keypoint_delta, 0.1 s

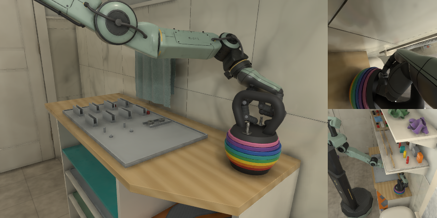R 282 227 599, -14 90 -41, 94 -1 -33, 7, tips 22 37 129, 24 73 131, 8 53 81, -14 50 72. Base. Camera 345, 0 29 96, 100 -1 0

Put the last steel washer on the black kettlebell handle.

R499501500497500501506499499t500499500i500501500m500500501r500500500 B500500500
